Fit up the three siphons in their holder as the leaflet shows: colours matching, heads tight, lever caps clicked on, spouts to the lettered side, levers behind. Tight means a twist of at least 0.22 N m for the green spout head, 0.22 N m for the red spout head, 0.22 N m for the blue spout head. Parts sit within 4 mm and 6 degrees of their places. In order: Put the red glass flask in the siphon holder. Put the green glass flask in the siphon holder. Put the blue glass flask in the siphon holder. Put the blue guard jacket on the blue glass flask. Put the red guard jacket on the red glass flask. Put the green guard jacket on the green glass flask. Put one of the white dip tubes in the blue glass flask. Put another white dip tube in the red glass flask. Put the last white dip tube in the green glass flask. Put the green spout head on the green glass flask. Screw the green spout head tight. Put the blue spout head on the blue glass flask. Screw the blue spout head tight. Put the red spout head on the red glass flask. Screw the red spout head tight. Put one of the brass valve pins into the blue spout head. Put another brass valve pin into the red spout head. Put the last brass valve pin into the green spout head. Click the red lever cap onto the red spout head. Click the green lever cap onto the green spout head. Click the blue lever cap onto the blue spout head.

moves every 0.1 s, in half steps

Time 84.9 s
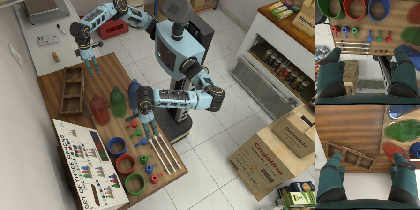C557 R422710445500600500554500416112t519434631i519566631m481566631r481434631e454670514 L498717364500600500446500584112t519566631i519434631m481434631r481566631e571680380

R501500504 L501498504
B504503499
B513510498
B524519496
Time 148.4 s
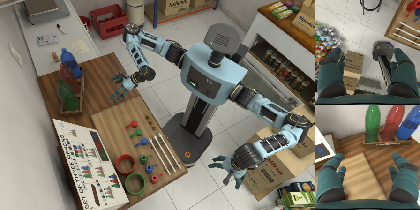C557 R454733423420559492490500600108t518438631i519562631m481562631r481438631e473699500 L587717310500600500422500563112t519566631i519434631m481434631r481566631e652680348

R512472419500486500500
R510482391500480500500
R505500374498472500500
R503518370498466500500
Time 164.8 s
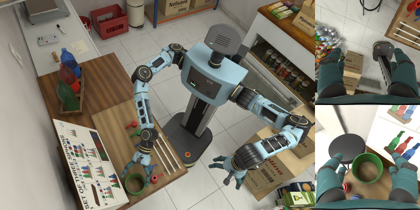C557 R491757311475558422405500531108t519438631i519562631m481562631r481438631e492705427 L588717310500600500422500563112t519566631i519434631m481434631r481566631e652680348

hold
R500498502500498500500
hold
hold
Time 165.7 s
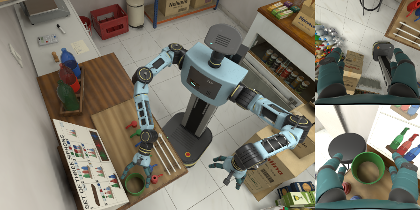C557 R491761310476558422405500530108t519438631i519562631m481562631r481438631e493707426 L588717310500600500422500563112t519566631i519434631m481434631r481566631e652680348

R499576504
R501572504
R501560506t500506500i500495500m500495500r500506500
R503538506
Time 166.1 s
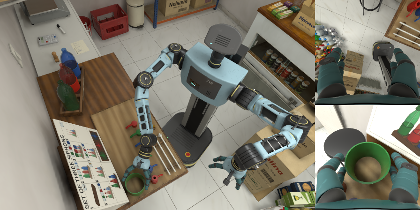C557 R491772310476558422405500530103t519441631i519560631m481560631r481440631e494714425 L588717310500600500422500563112t519566631i519434631m481434631r481566631e652680348

R501520504t500506500i500495500r500506500
Rt500506500i500495500m500496500r500505500
Rt500501500i500495500m500496500r500505500
Ri500501500m500496499r500505500
Ri500501500m500496499r500506500
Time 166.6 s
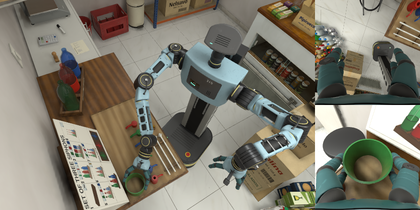C557 R491774310476558422405500530098t519444631i519558631m481554631r481448631e495715425 L588717310500600500422500563112t519566631i519434631m481434631r481566631e652680348

Rt500503501i500497501m500499501r500502501
Rt500516502i500477502m500480502r500520501
Rt500529500i500457498m500460498r500540496
Rt500537497i500444492m500446491r500553489
hold
Ri500444491m500446490
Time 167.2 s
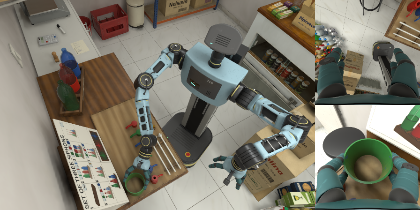C557 R491774310476558422405500530091t519448631i519556631m481553631r481451631e495715425 L588717310500600500422500563112t519566631i519434631m481434631r481566631e652680348

Ri500445491
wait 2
R498482512498502500500
R496466525
R488452554498506500500
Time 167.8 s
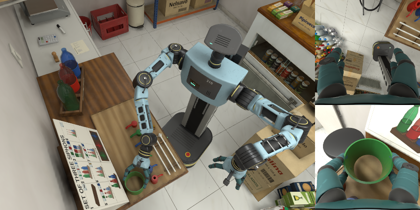C557 R491771312475557422405500531091t519449631i519556631m481553631r481451631e493714426 L588717310500600501422500563112t519566631i519434631m481434631r481566631e652680348

R478446584500508500500e437448564
R465440606500512500500e429446579
R455436614500514500500e433444589
R446432613500516500500e441448592
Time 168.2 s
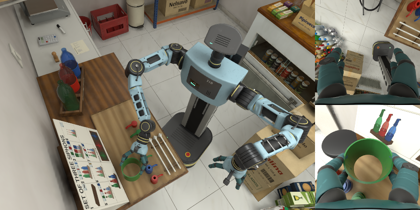C557 R486763326470557423407500536091t519449631i519556631m481553631r481451631e482706438 L588717310500600501422500563112t519566631i519434631m481434631r481566631e652680348

R440430610500518500500e450452595
R435428607502520500500e459454593
R433428603502524500500e467458592
R428428602502526500500e473466591
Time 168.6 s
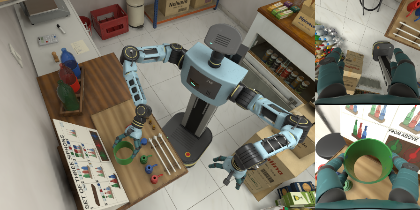C557 R474750345461557428412500547091t519449631i519556631m481553631r481451631e474698454 L588717310500600501422500563112t519566631i519434631m481434631r481566631e652680348

R426428600500528500500e481468588
R426428600500532500500
R424430598500534500500
R422430597502536500500
